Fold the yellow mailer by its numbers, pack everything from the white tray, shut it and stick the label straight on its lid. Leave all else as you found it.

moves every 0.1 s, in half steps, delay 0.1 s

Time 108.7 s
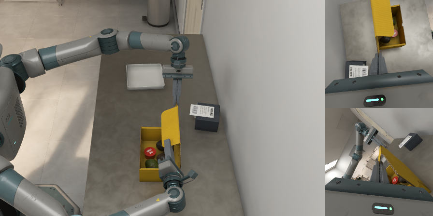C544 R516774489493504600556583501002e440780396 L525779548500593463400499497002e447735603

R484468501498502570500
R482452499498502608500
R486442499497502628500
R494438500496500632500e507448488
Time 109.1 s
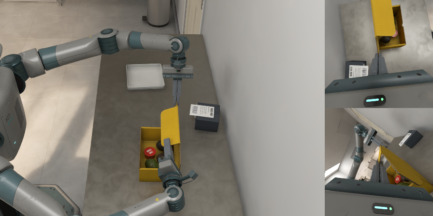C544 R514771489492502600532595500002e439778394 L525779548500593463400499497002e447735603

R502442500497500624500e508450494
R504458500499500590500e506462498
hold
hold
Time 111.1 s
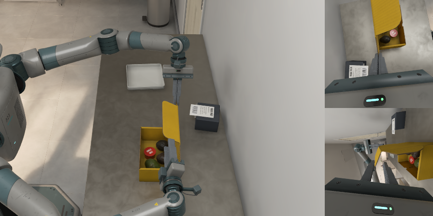C544 R516763476496508600477597491034e437766385 L525779548500593463400499497002e447735603

R514514463436486392500
R518512463430472388500
R522512463426458390500
R524510465424444395500
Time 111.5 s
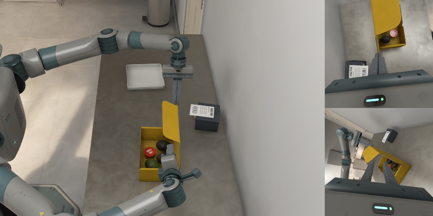C544 R519765470503542591535585460034e436756382 L525779548500593463400499497002e447735603

R524510465423432405500
R524506467425422415500
R524504467428414428500
R524500469433408442500
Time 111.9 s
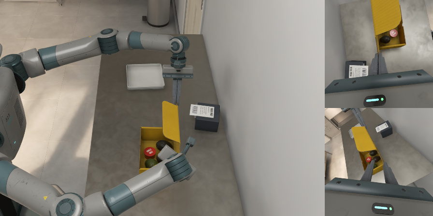C544 R524767463504577564588528462034e443739394 L525779548500593463400499497002e447735603

R522500471438406456500
R517506487450422469500
R507522510467450482500
R498536530
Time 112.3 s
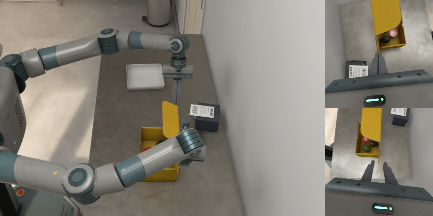C544 R527768460498591541600503497034e448731408 L525779548500593463400499497002e447735603

R496544534494492498500
R496546532
R496544526
R495534518e506516508
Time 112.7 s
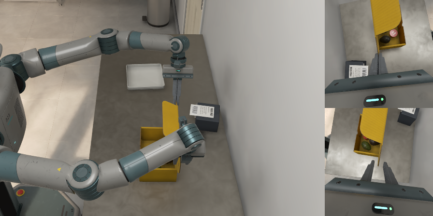C544 R527776466498593537600501504034e450733413 L525779548500593463400499497002e447735603

R495520510
hold
hold
hold
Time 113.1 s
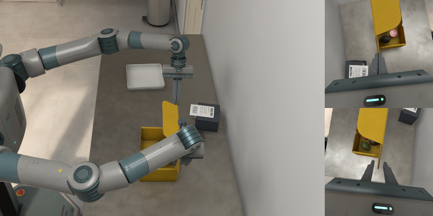C544 R527779467498593537600501504034e450734412 L525779548500593463400499497002e447735603

hold
R494498502500508500466 L494498502500496500500
R490498503500518500500 L494498504500494500500
R488498503500520500500 L492498504500490500500
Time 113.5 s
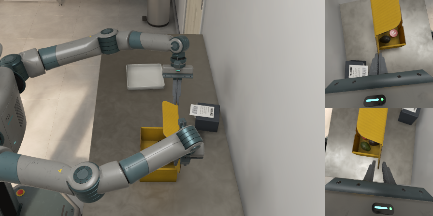C544 R527779467499593537600501500002e450734411 L525779548501593463400499496002e446735604

R486496501500522500500 L490498501500484500500
R478496503500540500500 L480498499500462500500
R468496506500564500500 L468498494500436500500
R459496514500584500500e464480426 L457498487500414500500e462492574
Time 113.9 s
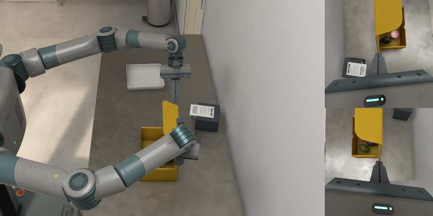C544 R525779467505593537599501485002e448734406 L524779548505593463401499484002e445735607

R455496519500594500500e464468438 L453498481500404500500e464480562
R454496525500598500500 L453498475500400502500
R458498532500600500500 L460498468500398502500
R462498534500600502500 L462498462500398502500
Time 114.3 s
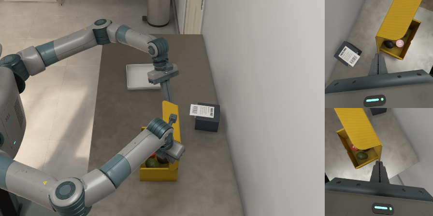C544 R519778470523593529579500438002e442730394 L517779545524593471423500437002e438733620

R468498540500600502500 L469498456500396502500
R473496545500602502500 L475498452500394502500e526454435
R477498545500598496500 L479500453498398498500
R477502543501590490500 L479504455497408490500
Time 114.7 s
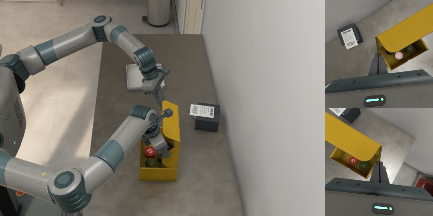C544 R513779477536593510527500404002e442721400 L512779538536593492478501403002e440724613

R472512532504568474500 L472514466495432476500
R461522518504540460500 L461524480496460460500
R454534505503516444500 L452536491499484444500
R448544499504504436500 L448546497500496436500
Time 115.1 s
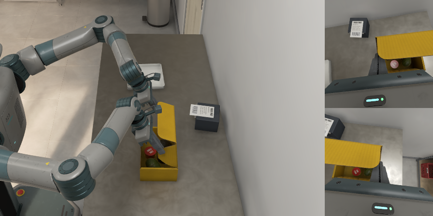C544 R509782481555584499498500400002e443719402 L507782534555584504507500400002e441723611

R450552497502502430500e505548482 L450554499500498432500e503554520
R454558499502502430500e518556505 L454558499500500430500e514570501
R460558500504502432500e527570522 L460558498500498434500
R468556500504500438500 L466556498500498438500
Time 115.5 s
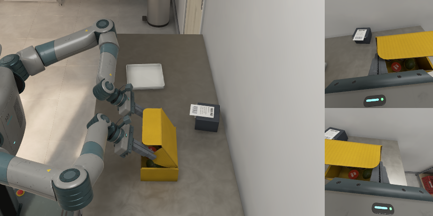C544 R501791481583556500498502400002e444727400 L500791534583556504506498400002e442733613

R476542501503500454500 L476540499499498454500
L484524497500500474500
R492508502
L494500500
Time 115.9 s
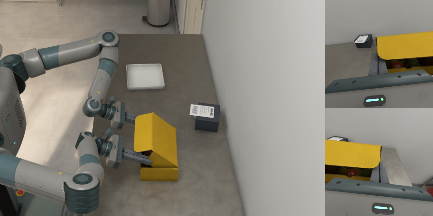C544 R499796481592539500499503400002e447737404 L498796533592539504506497400002e445743610

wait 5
R500500500
hold
hold
R500500500500500500540
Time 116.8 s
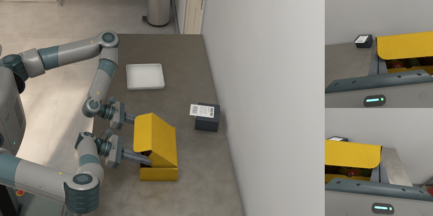C544 R499796481592539500499503400002e448737404 L497796533592539504506497400002e445743610

R500500500500500500540
R498498500500500500539
hold
hold
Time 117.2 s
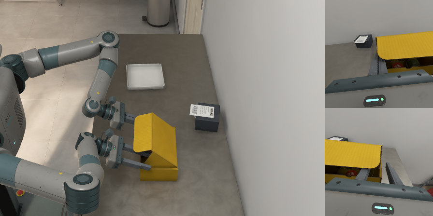C544 R499796481592539500499503400059e448737404 L497796533592539504506497400002e445743610

R498498500
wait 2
R488496501
R460490500500500504500
R438486490502500508500e494486492
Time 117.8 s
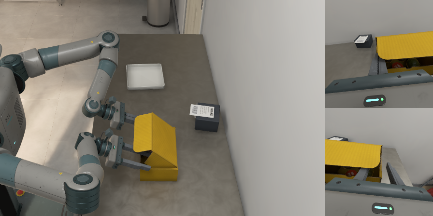C544 R497796481592539500499503400059e448737404 L497796533592539504506497400002e445743610

R440492456501500514500e476478459
R462496428495494522500
R495488412482476529500
R517472421470454536500
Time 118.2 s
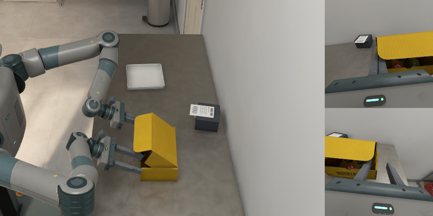C544 R490795473587549502502500400059e441732393 L497796533592539504506497400002e445743610

R525450447464440540500e383388379
R526436473464434540500e396376424
R520430499466434538500 L498498500
R517428513468436534500
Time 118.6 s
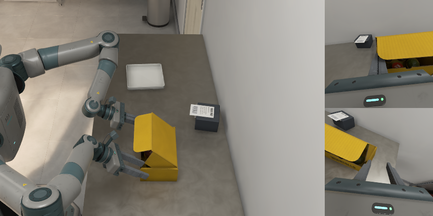C544 R494789465574566515532486406059e428718379 L497796533592539504506497400002e445743610

R513430521468440532500
R513432523468442532500
R511432525468444532500e511456547
R508434529468442534500e537498546
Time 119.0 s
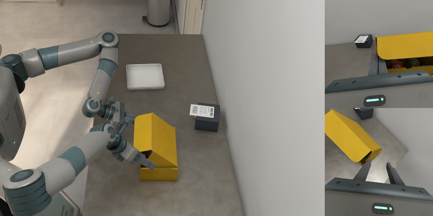C544 R497778468554581522563479425059e420701381 L497796533592539504506497400002e445743610

R504438542464434538500e564516570
R499446558459426542500e584512609
R491462578457418546500e593504652
R484480595455418547500
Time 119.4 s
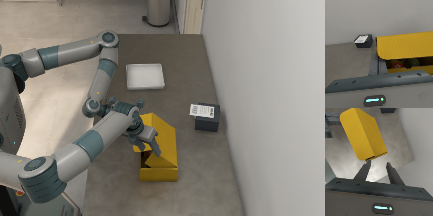C544 R499769474527594519588483457059e428701391 L497796533592539504506497400002e445743610

R480496609459426542500
R481506619466440534500
R483524625479462521500
R487542621
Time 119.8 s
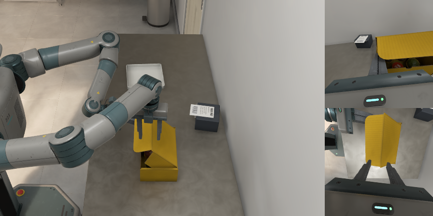C544 R497769494499600502600501499059e444702426 L497796533592539504506497400002e445743610

R491560594496492504500
R495566558
R496550526
hold
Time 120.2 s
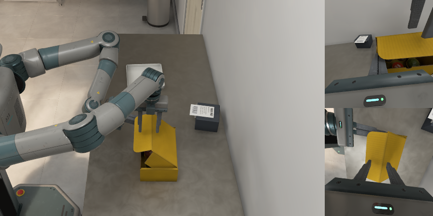C544 R496777505497600499600503502059e447706437 L497796533592539504505497400002e445743610

hold
R498502500
R498500500
hold
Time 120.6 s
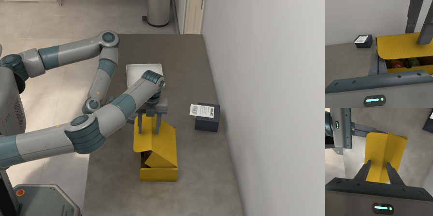C544 R496780506497600500600503502059e448708437 L497796533592539504506497400002e445743610

R498500500500500498500 L498498500498498498528
R498504500500500496500e498496500
R498506498500500494500
L496498498500500500500
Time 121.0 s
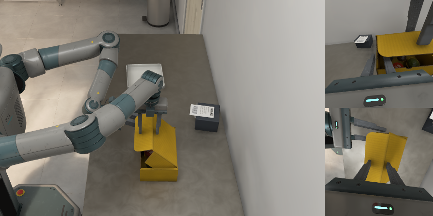C544 R496780506498600500600502502059e448708437 L497796533592538504506496400030e445743610

R496504498 L480492499
L452484497e502492496
L437482522500500502500e491488521
L442490567500500506500e462490572
